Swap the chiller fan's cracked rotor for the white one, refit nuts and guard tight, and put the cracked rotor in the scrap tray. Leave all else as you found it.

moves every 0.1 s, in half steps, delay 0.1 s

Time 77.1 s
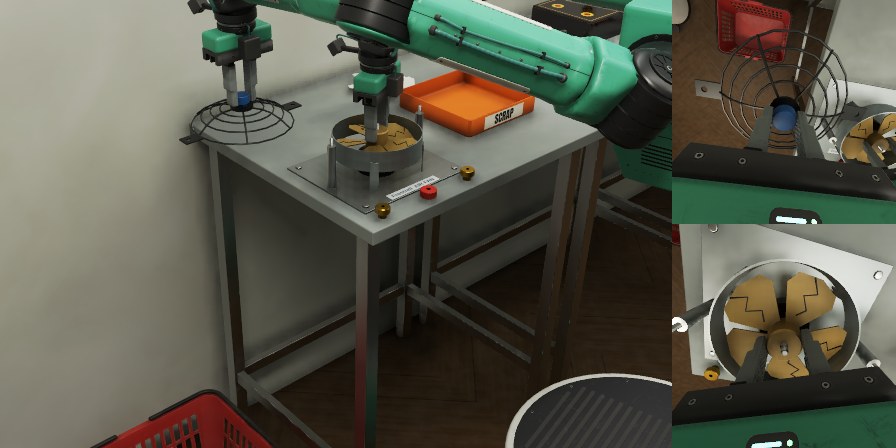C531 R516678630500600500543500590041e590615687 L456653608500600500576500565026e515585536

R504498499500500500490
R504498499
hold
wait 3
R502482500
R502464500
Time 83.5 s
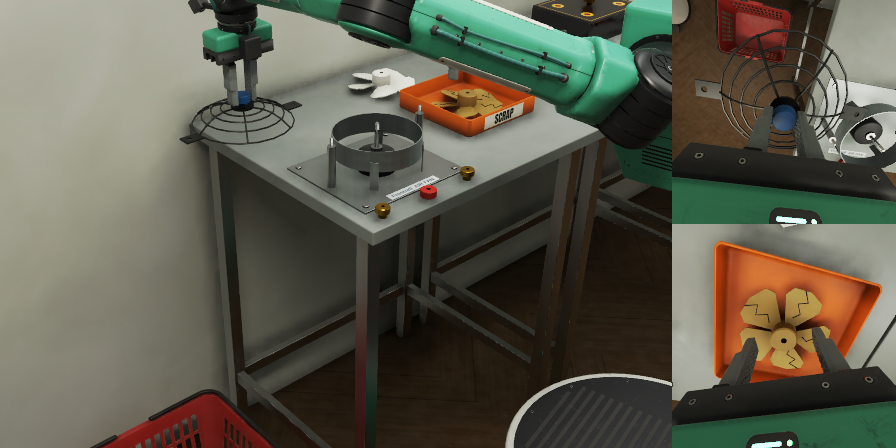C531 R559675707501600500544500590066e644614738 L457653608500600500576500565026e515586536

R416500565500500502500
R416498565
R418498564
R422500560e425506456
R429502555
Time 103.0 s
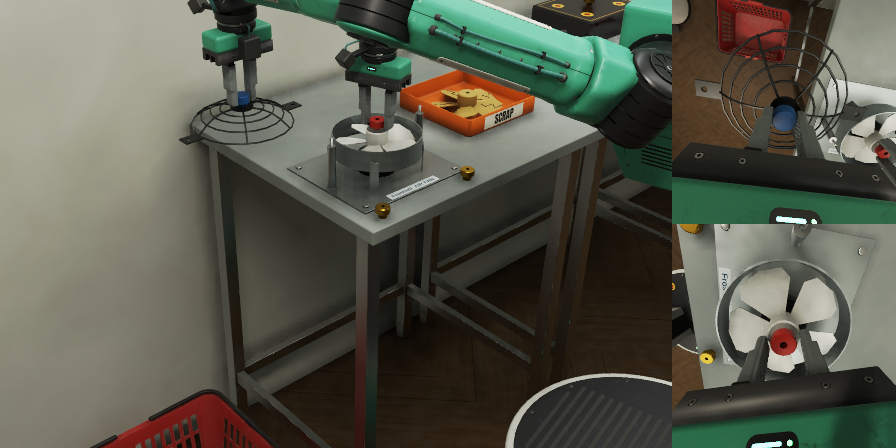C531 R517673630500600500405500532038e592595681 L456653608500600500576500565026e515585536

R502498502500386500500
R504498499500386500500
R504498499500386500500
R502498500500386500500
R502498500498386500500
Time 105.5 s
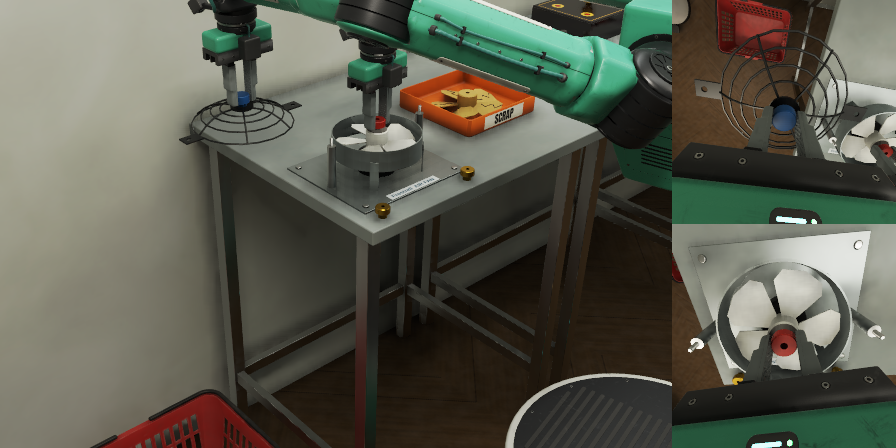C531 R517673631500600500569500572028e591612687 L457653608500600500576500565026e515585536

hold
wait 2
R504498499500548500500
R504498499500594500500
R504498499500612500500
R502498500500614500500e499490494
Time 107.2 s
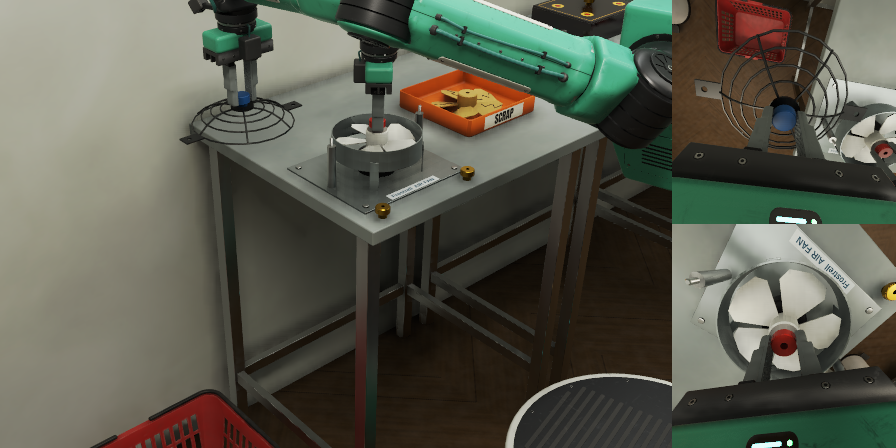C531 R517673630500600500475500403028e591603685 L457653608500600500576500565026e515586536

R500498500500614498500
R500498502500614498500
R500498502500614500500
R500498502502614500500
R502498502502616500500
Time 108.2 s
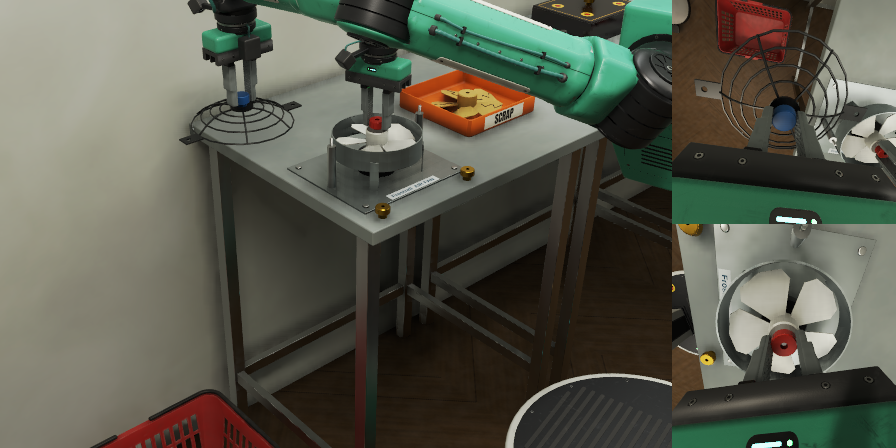C531 R517673630500600500420500560028e592594680 L457653608500600500576500565026e515585536

R502498502500504500509
hold
hold
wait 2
R504498499500454500500
R504498499500406500500
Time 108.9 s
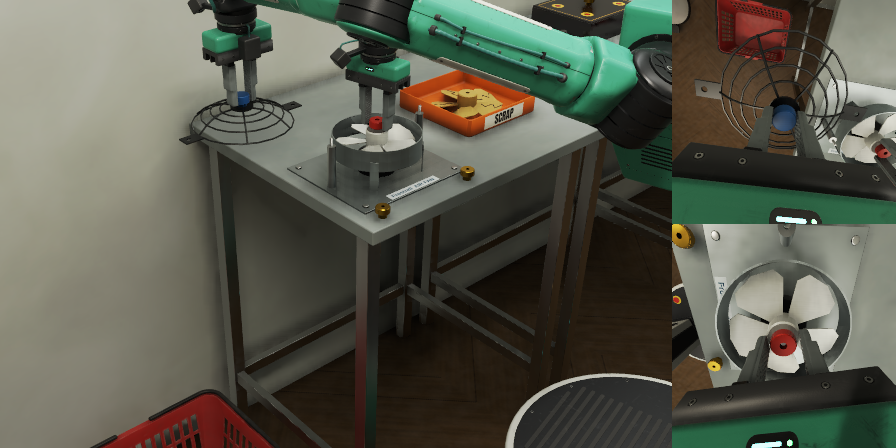C531 R516673630500600500419500559037e592594680 L456653608500600500576500565026e515585536

R504498501500388500500
R502498502500386500500
R502498500500386500500e496520503
R504498499500386500500
R504496499498386500500
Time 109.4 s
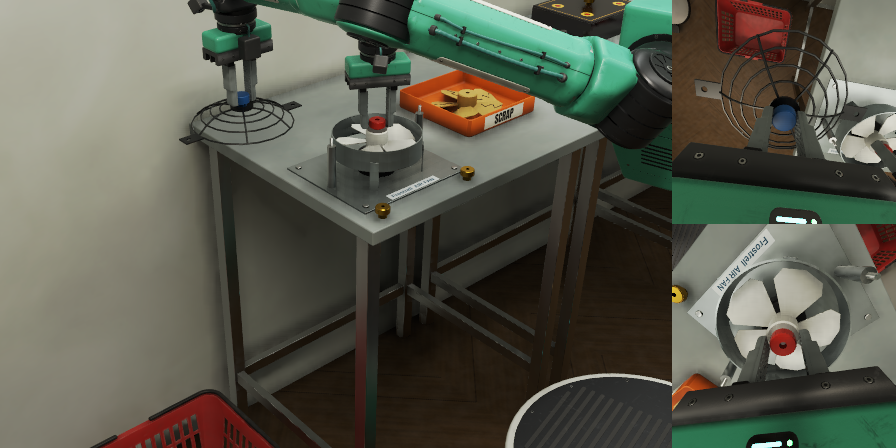C531 R516673630500600500408500461037e591599683 L456653608500600500576500565026e515585536

R504498501498386500500
R504500501500386500500
R504498499500386502500
R502498500498386502500
R502498502500386500500
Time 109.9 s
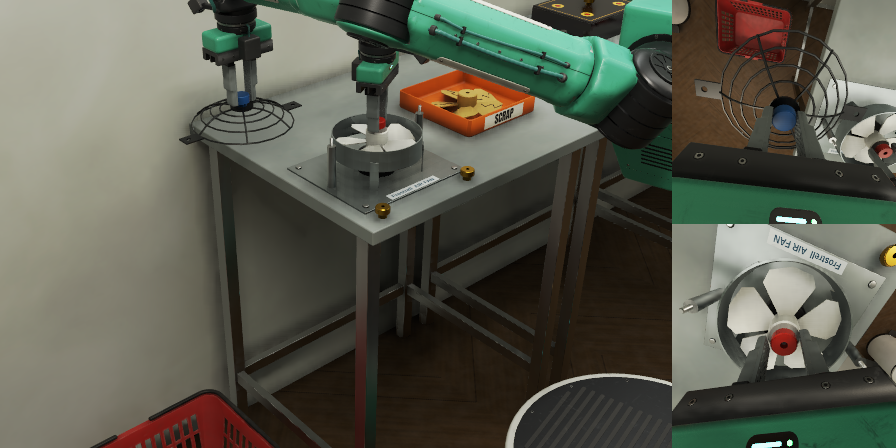C531 R517673630500600500488500401037e591605685 L456653608500600500576500565026e515585536

R502498502500386500500
R504498499500386500500
R504498499498386500500
R504498499498386500500
R504498501500386500500
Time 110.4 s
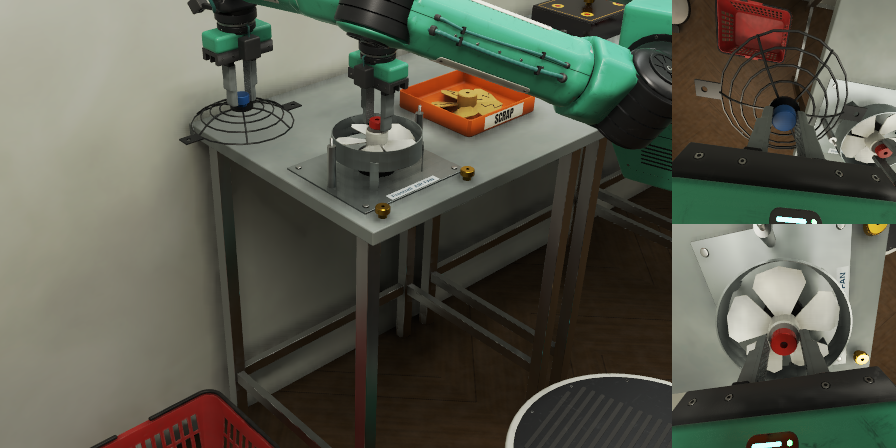C531 R517673630500600500573500432037e591608686 L456653608500600500576500565026e515585536

R504498501500386502500
R502498500500386500500
R502498500500386500500
R504498499500386500500
R504498501498394500500e498506498
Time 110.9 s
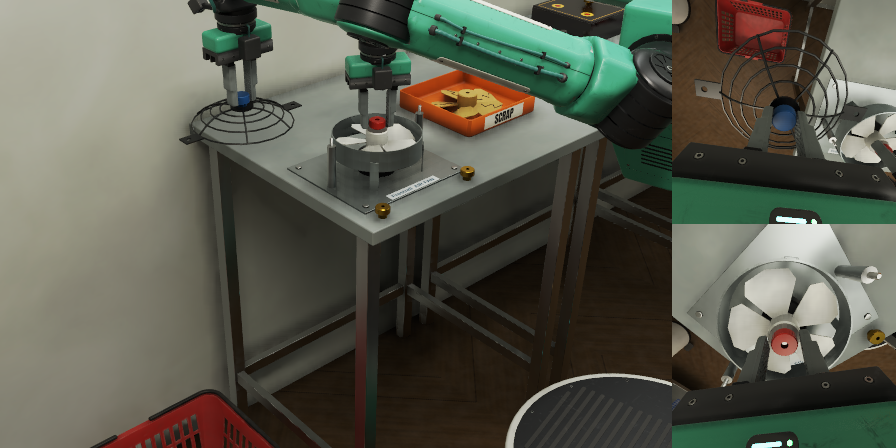C531 R517673630500600500592500539037e591612687 L456653608500600500576500565026e515585536

R504498501498432500500
hold
R504498499
R502496500500500500463
hold
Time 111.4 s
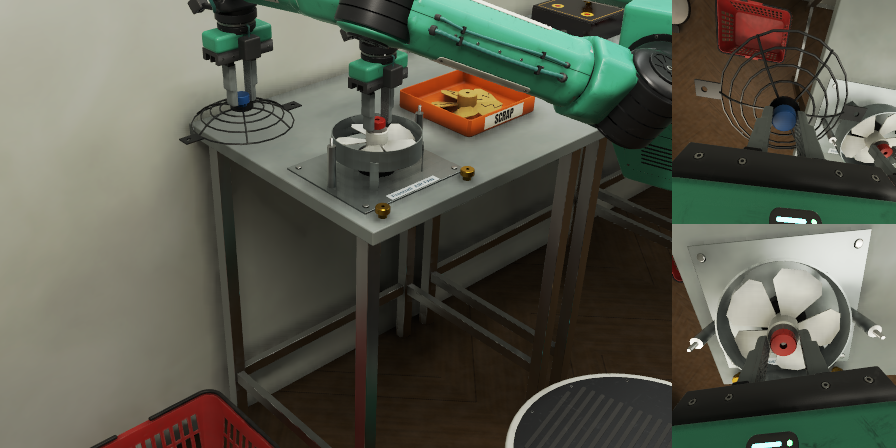C531 R517673631500600500569500572037e591612687 L456653608500600500576500565026e515585536

R504498499
hold
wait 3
R504498499500548500500
R504498499502594500500
R504498499502612500500
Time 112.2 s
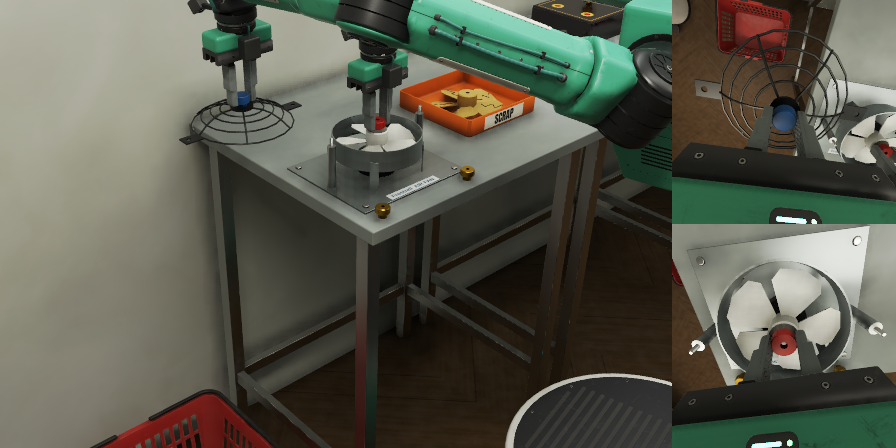C531 R517673630500600500584500554029e591611687 L456653608500600500576500565026e515585536

R504498499500612500500
R504498499500614500500
R504498499500614500500
R504498499500614500500
R504498499500614500500
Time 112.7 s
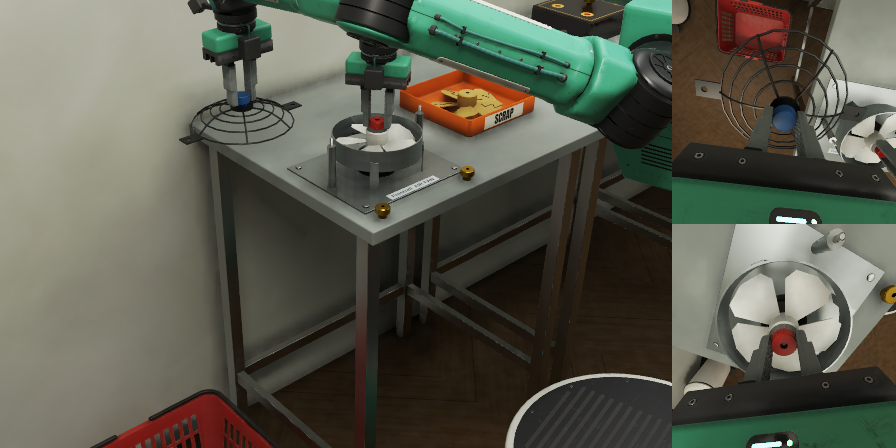C531 R517673630500600500590500456029e591609686 L456653608500600500576500565026e515585536

R502498500500614500500
R502498500500614498500
R502498500500616500500
R502498500500616500500e499484490
R502498500500614500500
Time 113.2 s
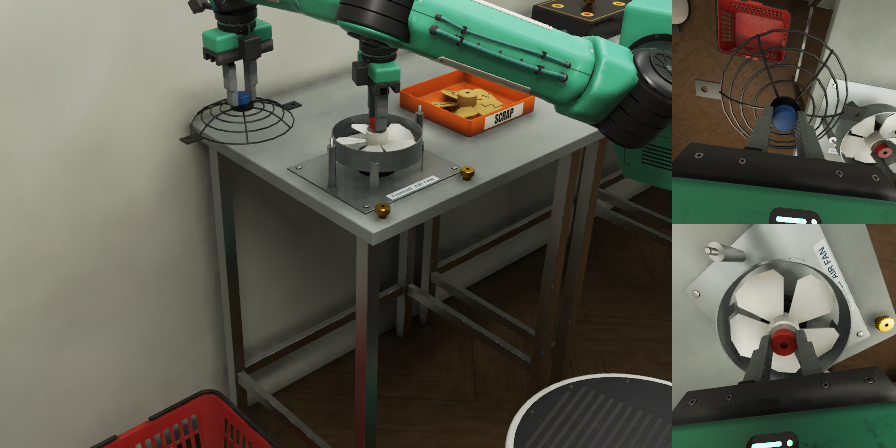C531 R517673630500600500506500400029e591605685 L457653608500600500576500565026e515585536

R502498500500614500500
R502498500500614500500
R502498500500614500500
R502498500500614500500
R502498502500614500500
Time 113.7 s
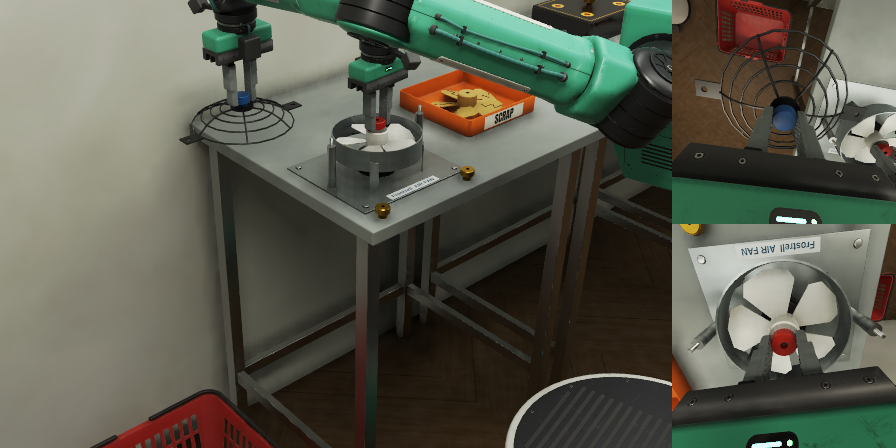C531 R517673630500600500417500445029e592600683 L457653608500600500576500565026e515585536

R504498501500614500500
R504498501500614498500
R504498499500614498500
R504498499500606500500
R504498499500568498500
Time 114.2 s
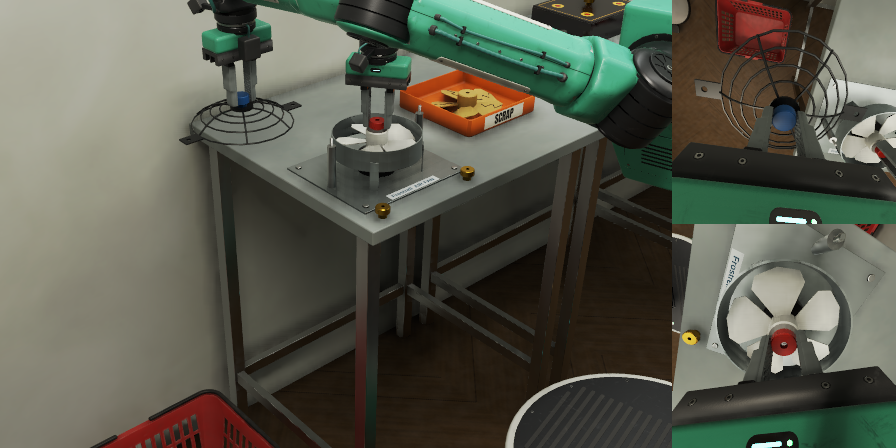C531 R517673630500600500410500544029e592595681 L456653608500600500576500565026e515585536

R504498501500526498510
R504498501500504500509
R502498502500500500500
hold
hold
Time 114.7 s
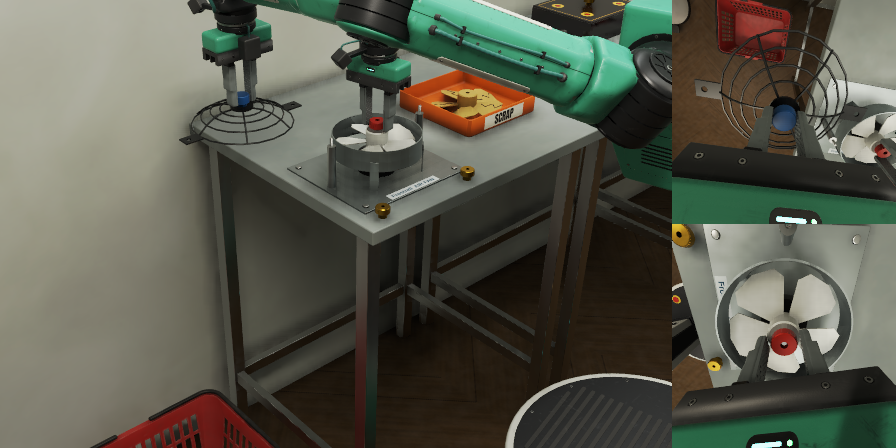C531 R517673631500600500421500561038e592594680 L456653608500600500576500565026e515585536

R504498499
hold
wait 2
R504498499500454500500
R504498499500408500500
R502498502498388500500
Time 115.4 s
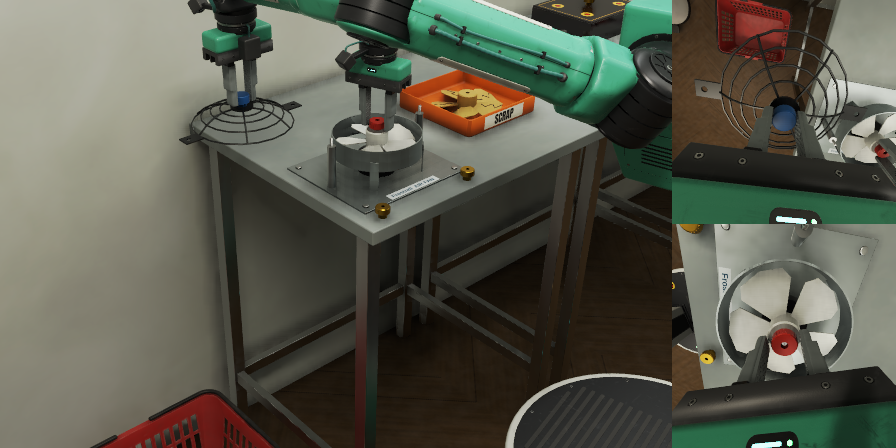C531 R517673630500600500405500532038e592596681 L456653608500600500576500565026e515585536

R502498502498386500500
R502498502500386500500e496520503
R504498499500386502500
R504498499500386502500
R504498499500386500500
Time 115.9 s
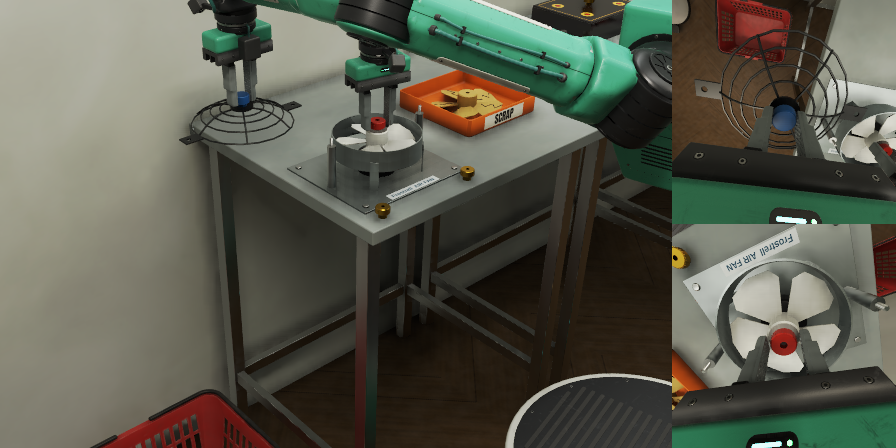C531 R517673630500600500424500435038e591601684 L456653608500600500576500565026e515585536

R502498500500386500500
R502498500498386500500
R504498501498386500500
R504498501500386502500
R502498502500386502500
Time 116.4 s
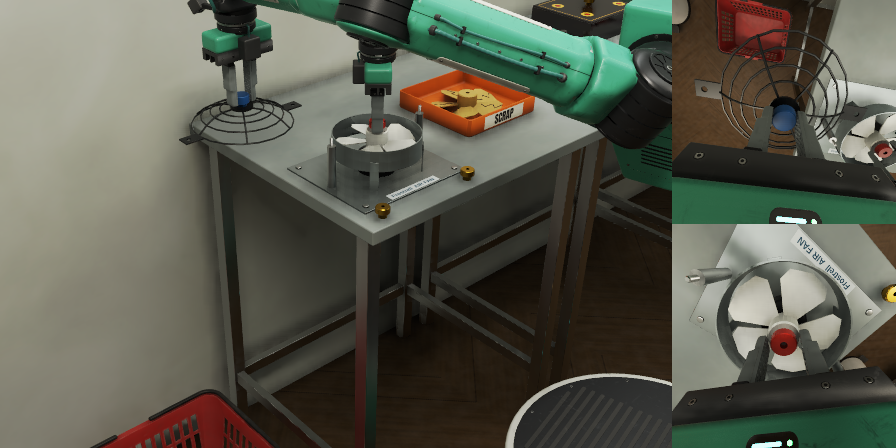C531 R517673630500600500519500402038e591606685 L456653608500600500576500565026e515585536

R502498500500386500500
R502496502500386500500
R504498499500386500500
R504498499498386500500
R504498499498386500500
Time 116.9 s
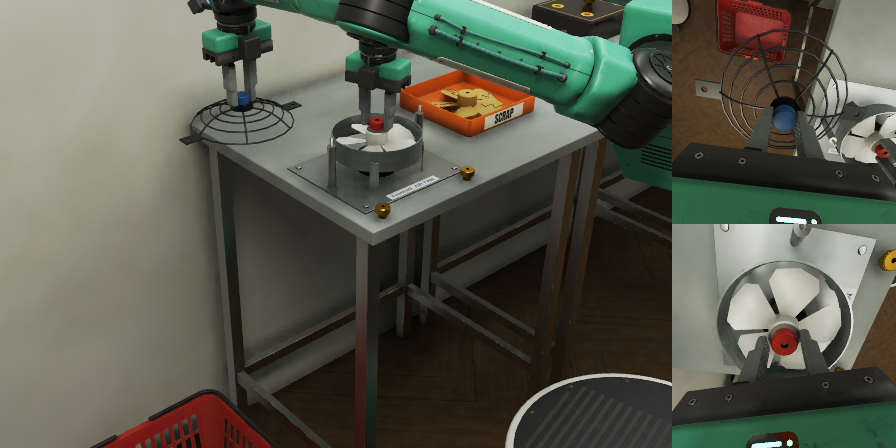C531 R517673630500600500594500467038e591610686 L456653608500600500576500565026e515585536

R502498502500386500500
R502498500500386500500
R504498499500386500500
R504498501500394500500
R504498501500432500500
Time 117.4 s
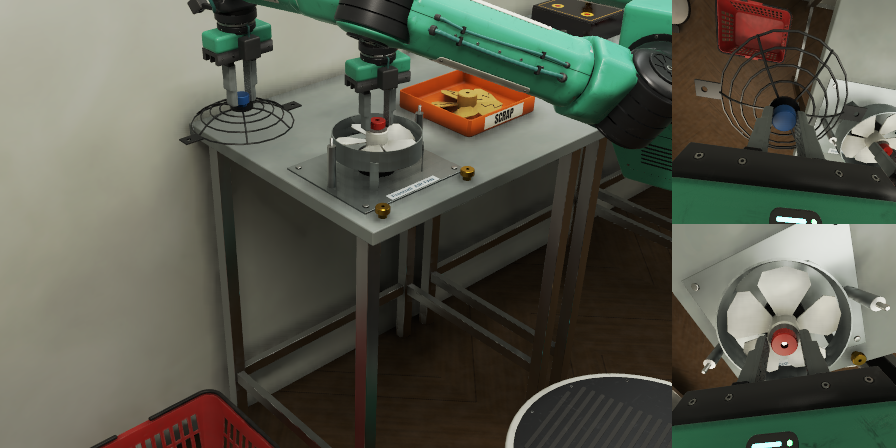C531 R517673630500600500577500564038e591613687 L456653608500600500576500565026e515585536

hold
R502498500500496500500
R502498500500500502463
hold
hold
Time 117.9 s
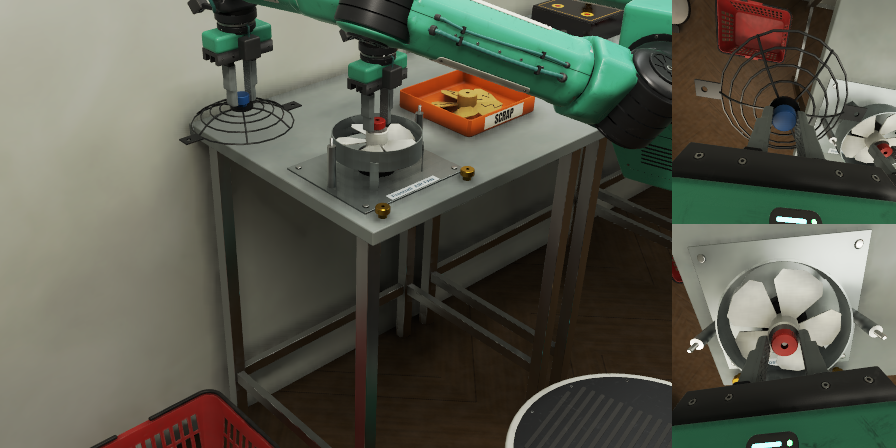C531 R517673631500600500569500572029e591613687 L456653608500600500576500565026e515585536

hold
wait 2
R504496499500546500500e497492492
R504498499500592500500
R504498499500612500500
R504498499500614500500
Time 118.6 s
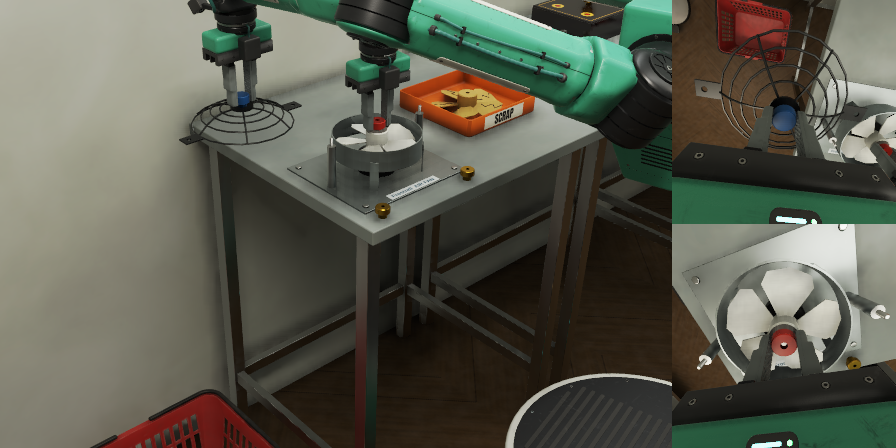C531 R517673631500600500593500537029e591611686 L456653608500600500576500565026e515585536

R504498499500614500500
R502498500500614500500
R502498500500614500500
R502498500500616500500
R502498500500614500500
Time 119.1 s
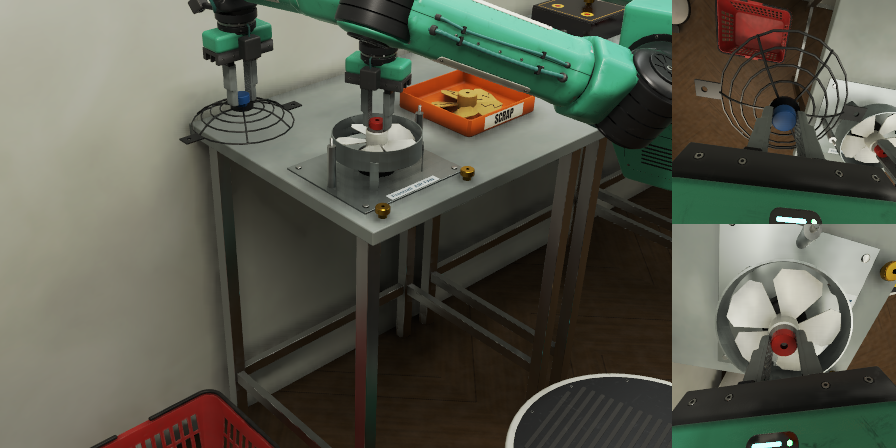C531 R517673631500600500578500438029e591609686 L457653608500600500576500565026e515585536

R502498500500614500500
R502498500500614500500e499484490
R502498500500614500500
R502498500500614500500
R502498500500614500500
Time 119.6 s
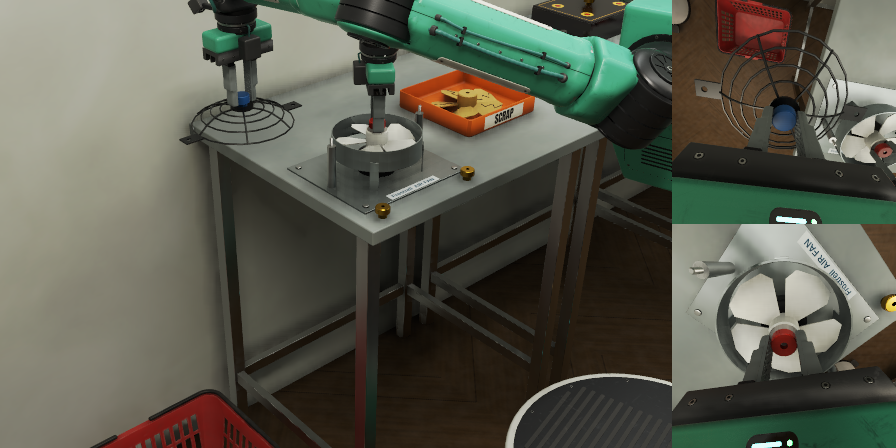C531 R517673630500600500486500401029e591604685 L457653608500600500576500565026e515586536

R502498502500616500500
R502498502500616500500
R502498502500614498500
R502498502500614498500
R502498502502614500500
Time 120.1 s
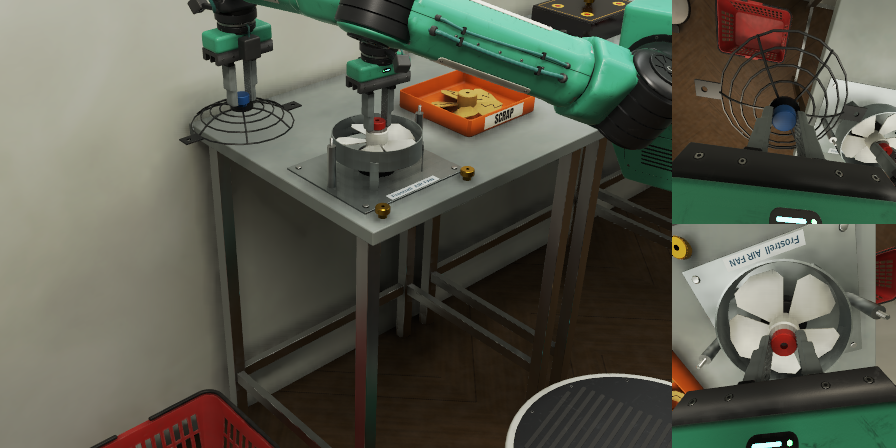C531 R517673630500600500407500463029e592600683 L456653608500600500576500565026e515586536

R502498502502614500500
R502498502500616498500
R502498500500610500500
R502498500500572500500
hold
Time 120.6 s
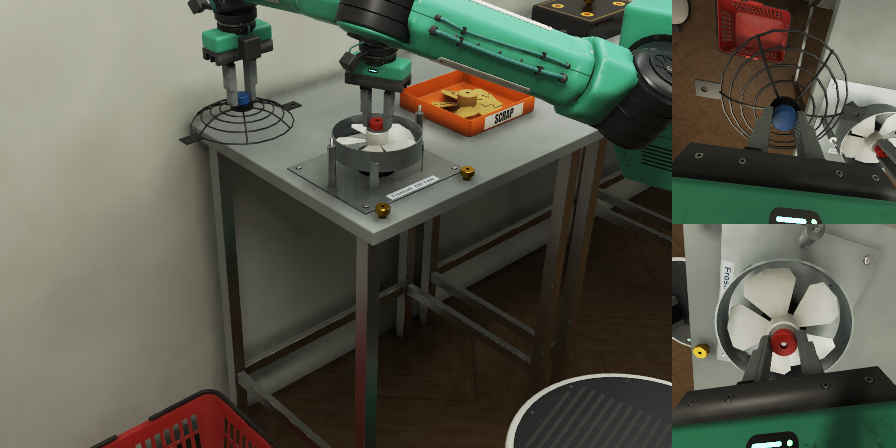C531 R517673630500600500417500556030e592595680 L457653608500600500576500565026e515586536

hold
hold
R504498501500502500510
hold
hold
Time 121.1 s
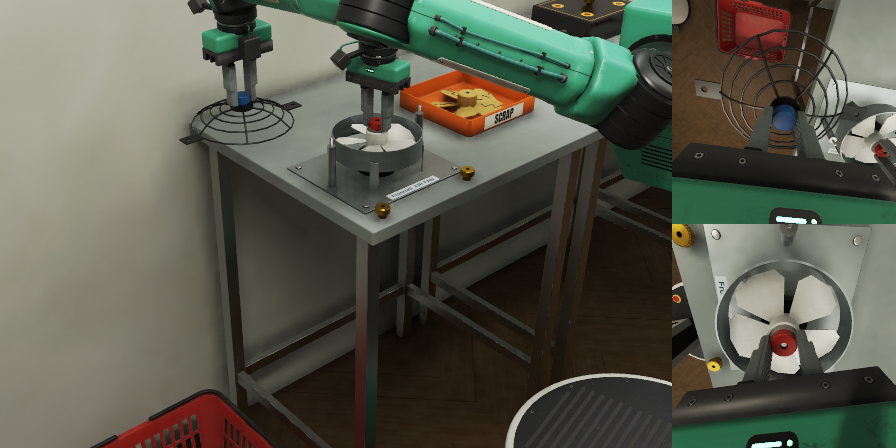C531 R517673630500600500421500561039e592595680 L456653608500600500576500565026e515586536

hold
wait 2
R502482500
R504466501500496500500
R508452503500482500500
R519448503500460500500
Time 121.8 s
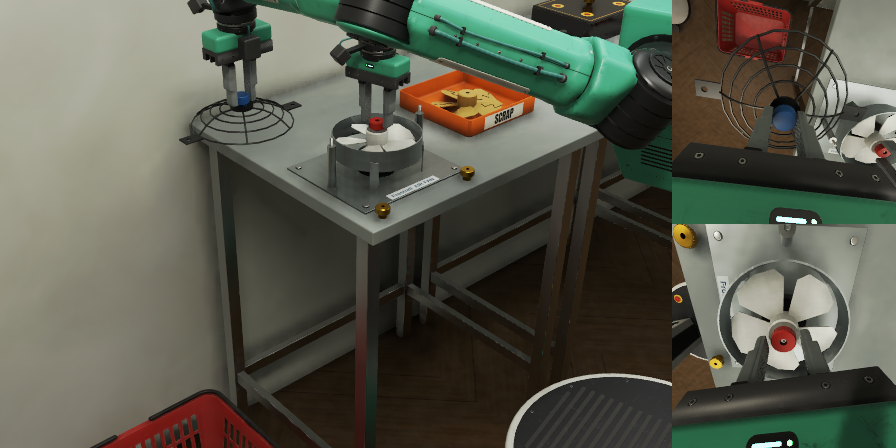C531 R517669630500600500419500559039e593592681 L456653608500600500576500565026e515586536

R542456508500432502500
R562470511500410500500 L506496501
R575484515500400500500 L524498509
R579494515500396500500 L545500516
R581498512500396500500 L568502522
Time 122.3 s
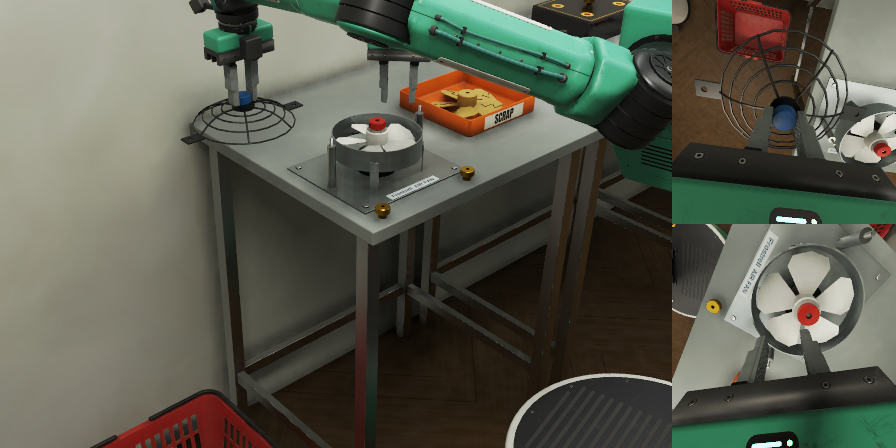C531 R530661633500600500400500491039e601589694 L459653609500600500576500565026e515585535

R581498512500396498500 L585504526
R581498514500398498500e532510552 L595506531
R579498515500398498500e534510550 L600506532e504490499
R579500515500396500500e534514550 L602506534e503492506
R579500515498396500500 L600506534
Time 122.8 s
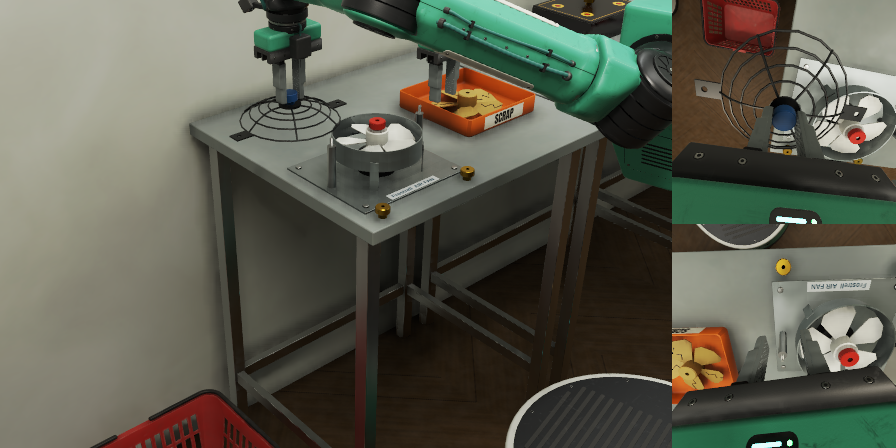C531 R551661637500600501450500413039e610591708 L482655617500600500576500565026e517580533

R579498515500398498500 L600506534
R575498513500398498500 L600508534
R568498510500396498500 L595506531
R558498510500400500500 L585506528
R546498509500420500500e522512523 L568504522
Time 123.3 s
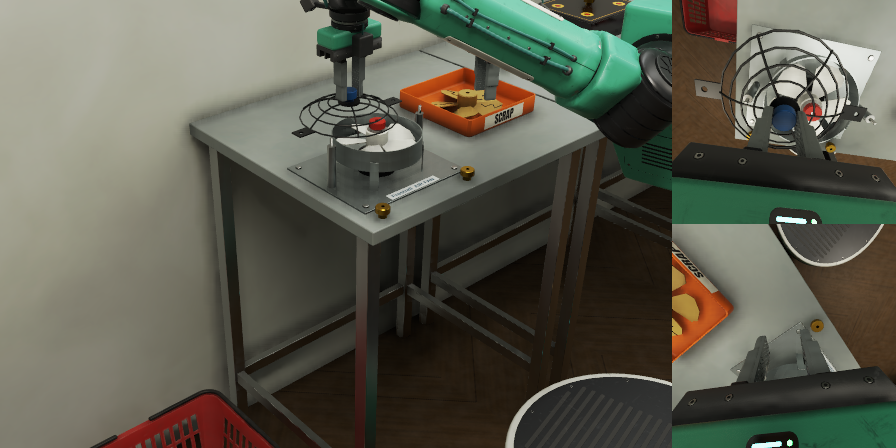C531 R570661640500600500541500409039e618596719 L507658626500600500576500565026e520575538

R535500505500446500500 L549502517
R519500503500472498500 L527500508
hold
R502498500
hold
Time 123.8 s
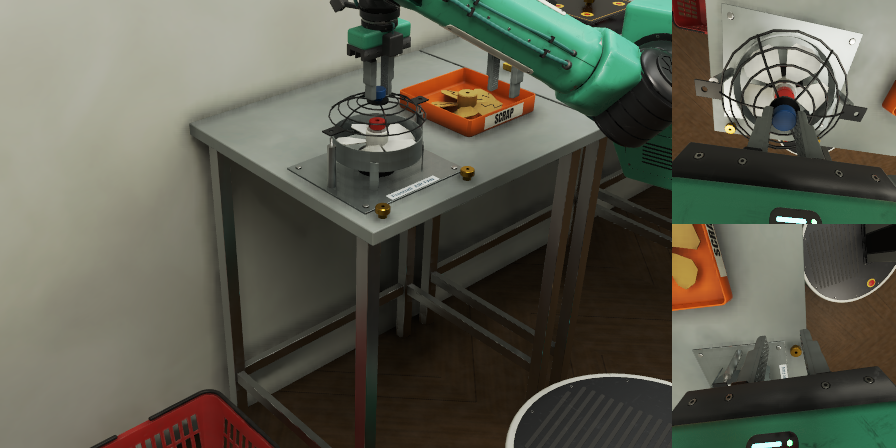C531 R575661641500600500570500428039e620597721 L516659629500600500576500565026e520574541

hold
hold
R502498500500454502500 L504506501
R502498500500406502500 L504516501
R502498500500388500500 L502520502
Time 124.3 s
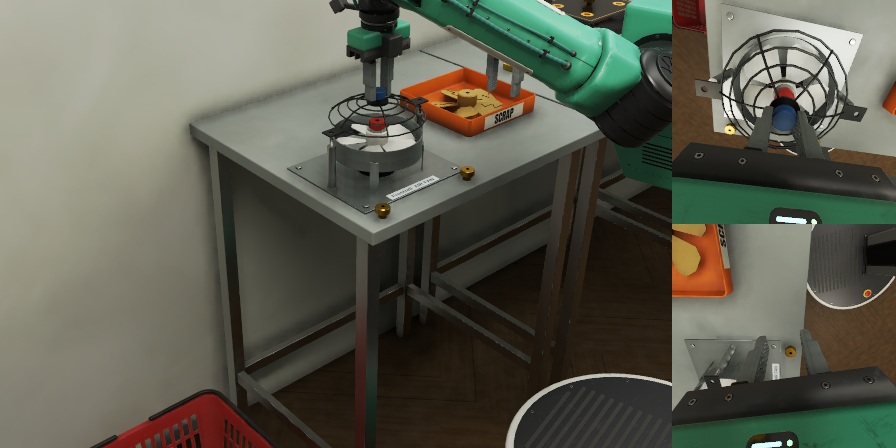C531 R575661641500600500589500455039e620599721 L516661629500600500576499565026e520574541

R502500500500394498500e497524507 L502516500
R504500499500432500500 L502508500
R504498499500474500500
hold
hold
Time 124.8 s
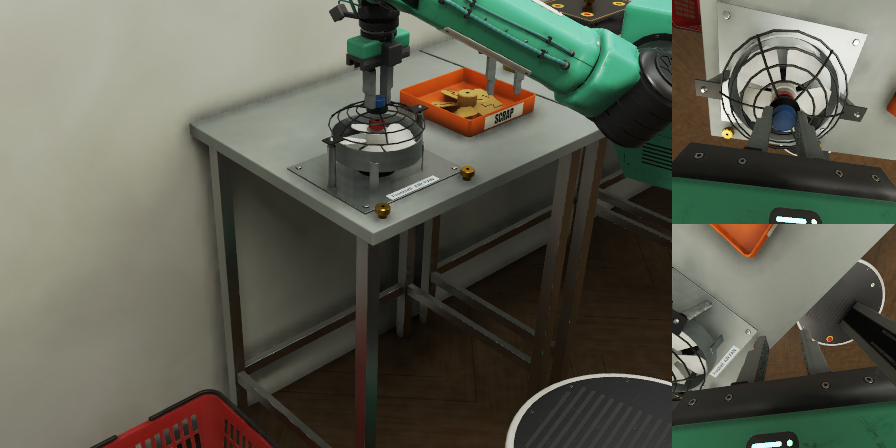C531 R575661641500600500600500504039e619602722 L516663629500600500576499565026e519575542

L502506500
L502514500
L504512499
L504504499500500500517
hold
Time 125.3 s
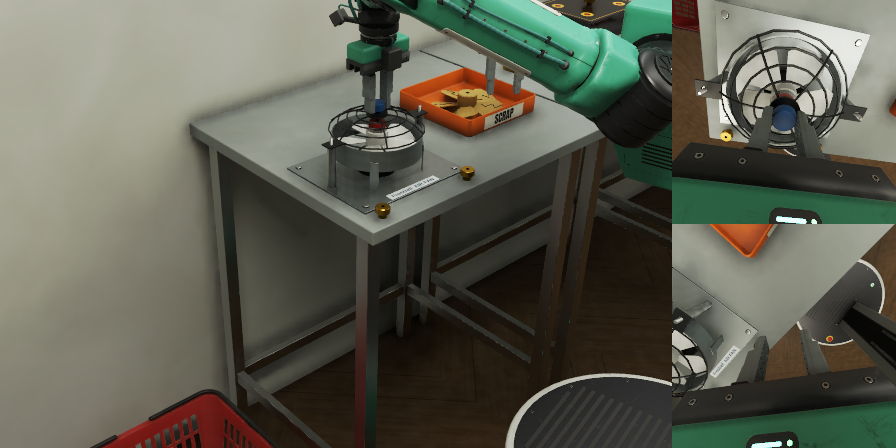C531 R575661641500600500600500504039e619602722 L516665629500600500576500565035e519576542

hold
hold
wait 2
R494498489500498500500 L502476500
R485498478500490500500 L503454495500494500500e507490491
R475498465500462500500 L504448471500472502500e511484468
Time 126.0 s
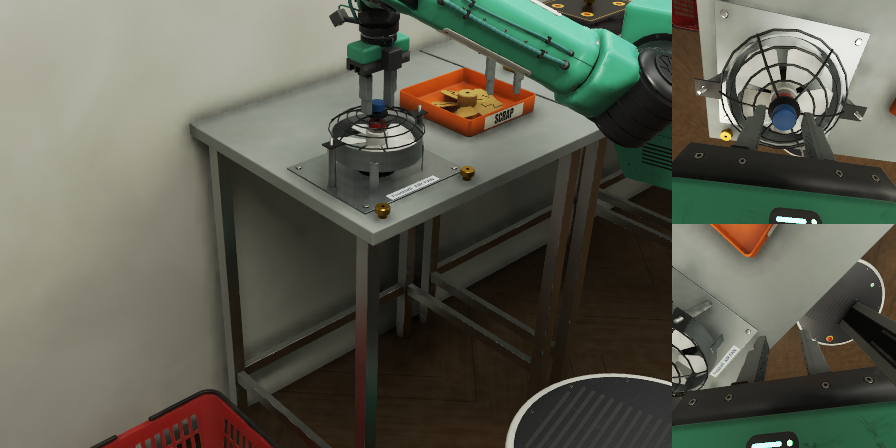C531 R574661640500600500600500505039e617602720 L516663629500600500576499565043e520574541

R468498458498430500500 L503458441498448502496
R460500449498410500500 L506472416500428500500
R456506446500402502500 L506488402500416500500
R458524448500398502500e453530454 L505498396500412500500
R465540457500396500500e459532457 L507502398498412500500
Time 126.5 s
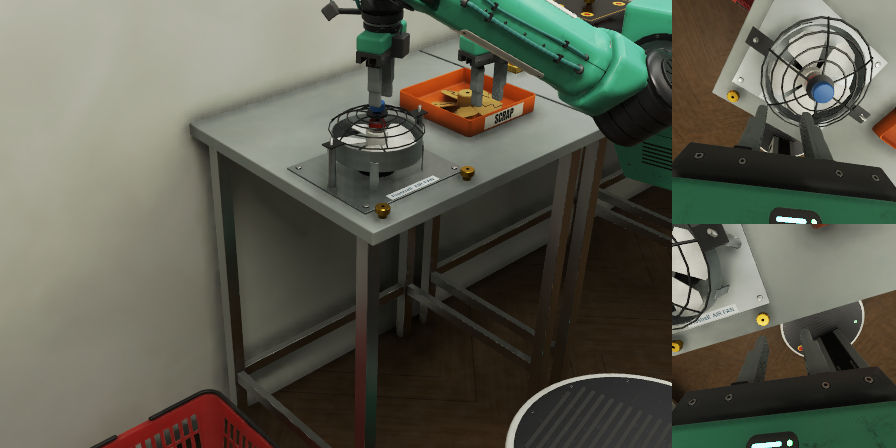C531 R564662627500600500572500569039e605608708 L517655610500600501528500596039e526570519

R478556471498398500500 L508514402498412500500
R488562486498398502500 L507530410498412500500e521522424
R497560494498398502500 L506556432500412500500
R502554498500400500500 L504580457500412500500
R502542500500414500500 L501588482498410500500
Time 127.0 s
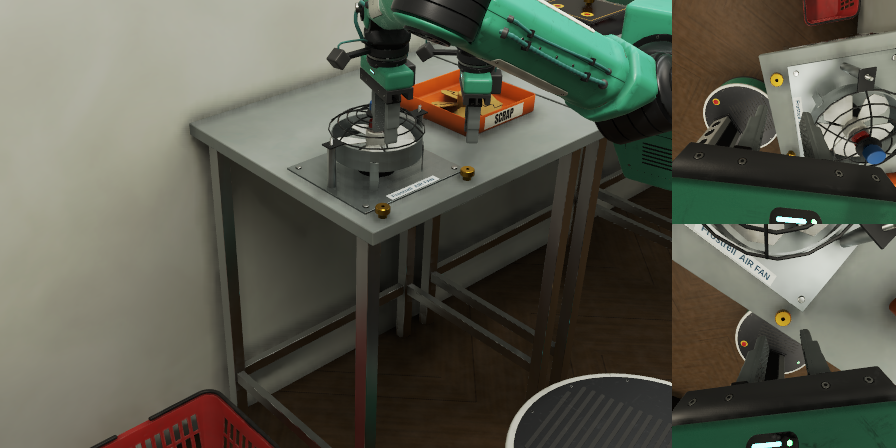C531 R559677621500600500487500599039e600619704 L518665588500600501449499586039e531574502

R502530502500432500500 L501584496498414500500
R502514502500462500500 L502568502498428500500e477506538
R504502499500486502500 L504548499500446500500
L504524499500470502500
L504504499500490502500
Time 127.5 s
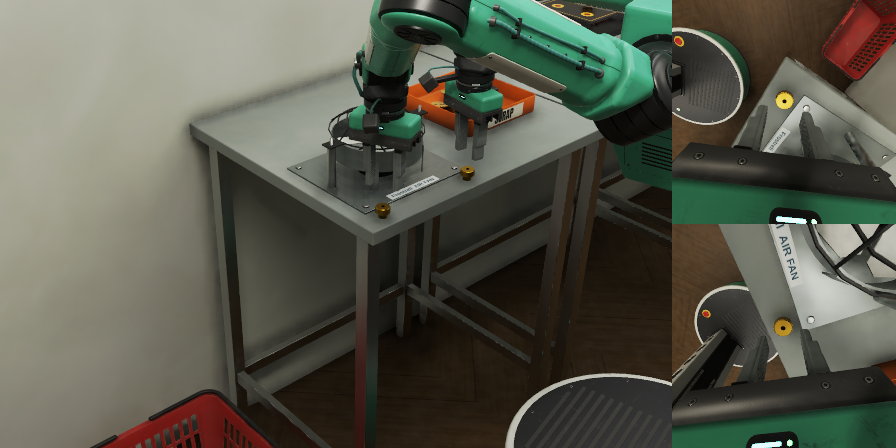C531 R559683621500600500448500585039e600622704 L518683586501600500408501539039e527575510

R502498502
hold
hold
hold
R502520500 L500522498
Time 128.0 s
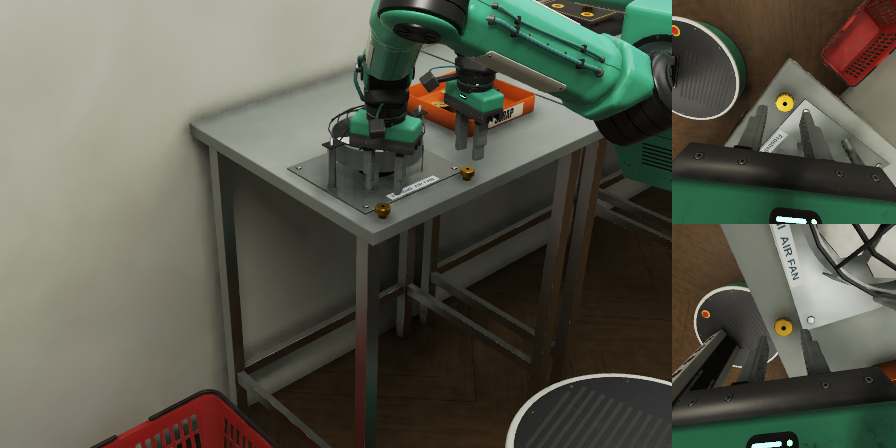C531 R559683622500600500448500586039e600622704 L518683586500600500407500537039e527575510

R502542500 L498544498
R500550502 L498550498
R500542502 L500542500
R502524500 L504524499
hold
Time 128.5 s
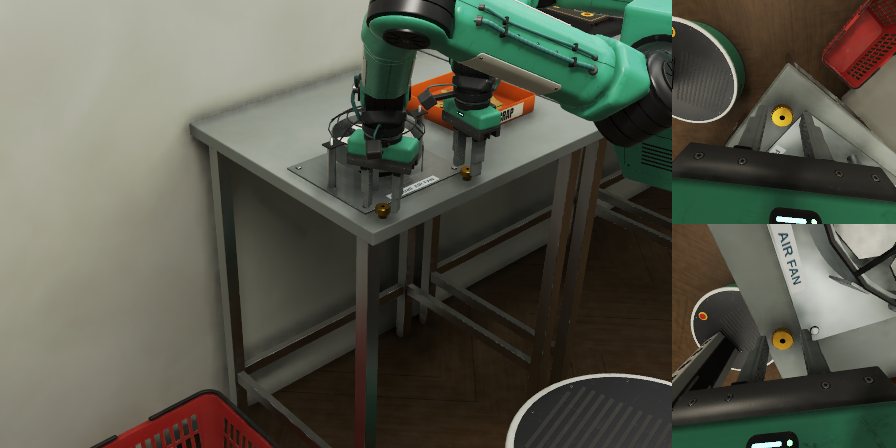C531 R558693622500600500448500586039e600627703 L517694586500600500407500537039e523579515

hold
R504498499500500500462 L502496502500500500460
hold
hold
L504498499
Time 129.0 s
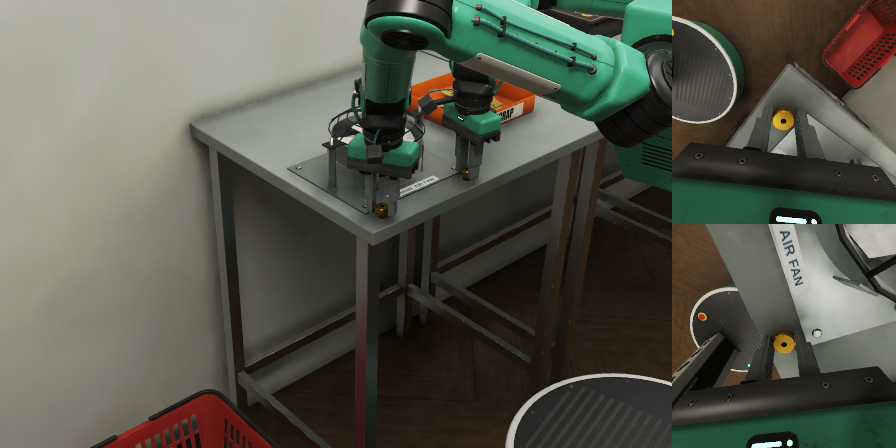C531 R558693621500600500448500586025e600627703 L517694586500600500407500537025e523579515

hold
hold
hold
R502474502 L502474500500498500500
R502446502 L502446500500496500500
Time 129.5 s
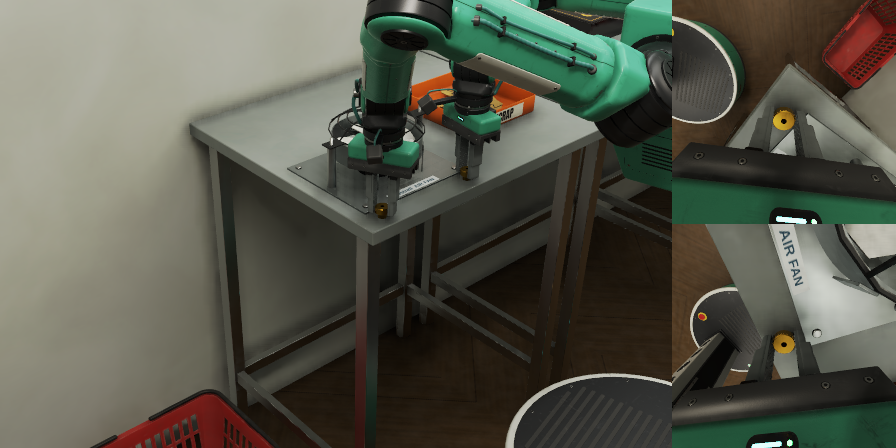C531 R558692622500600500448500586025e600627704 L517693586500600500407500537025e523578514

R502418502 L502416500500490502500
R501402504500502500500 L501400504500482500500
R489398520 L488398518500478500500
R471410539 L471410537500478500500
R453440564 L450438562500480500500
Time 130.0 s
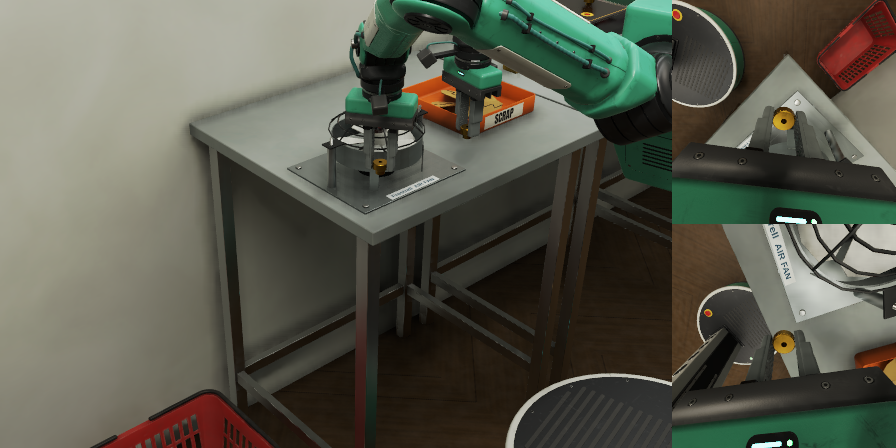C531 R555668625500600500449500586025e602614706 L514669589500600501403500522025e531569509

R441468579 L437468578500480500500
R438488584500502500500 L433490583500478500500
R441496577 L438498576500478500500e470508585
R454500561500502502500 L452498558500478500500
R468500543 L465498539500480502500
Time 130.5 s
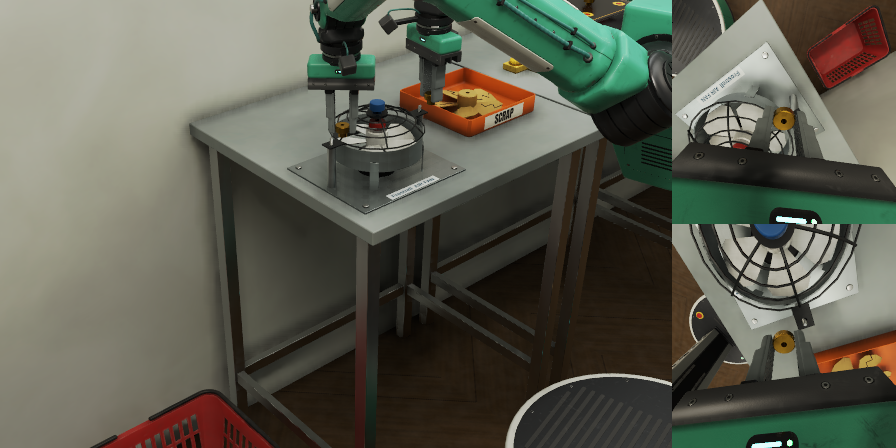C531 R540664645501600500450501587025e605614710 L497665608501600499400501503025e525568530

R487498522 L483498521502488502500
L497498508
R502498500
R502498500
R502500502 L502500500
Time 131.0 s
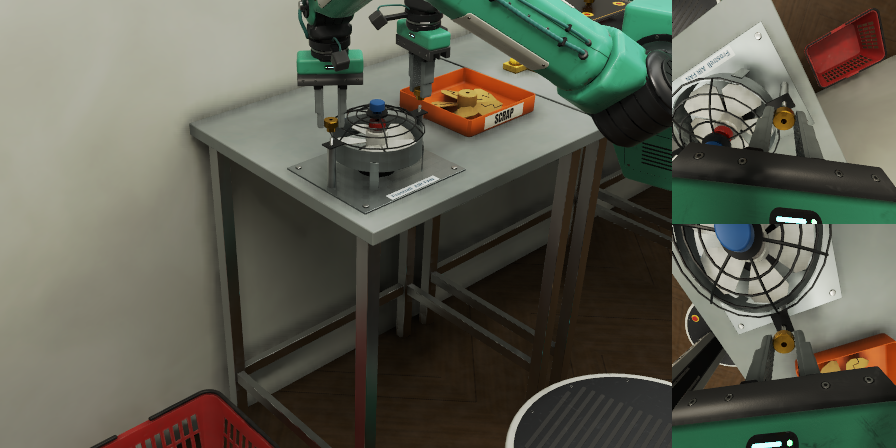C531 R537665648500600500450500587025e606614711 L495665611500600501400500497025e525568533

R504510499 L504510499
R504520497 L504520499
R502520498 L504520499
R502516500 L502516500
R504514501 L504514499
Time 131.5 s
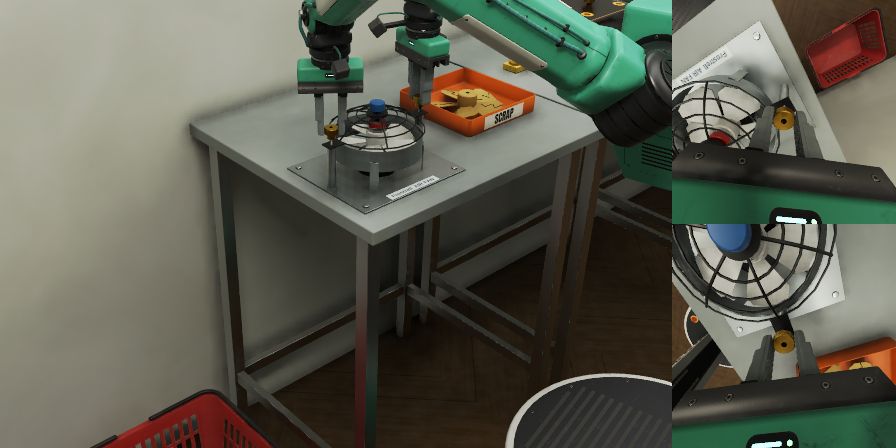C531 R537669648500600500450500587025e606616711 L495670611500600500400500497025e524569534

R504514501 L504514499
hold
hold
R502502500500546500500e497492496 L502502500500546500500
R502502500500592500500 L502502500500592500500
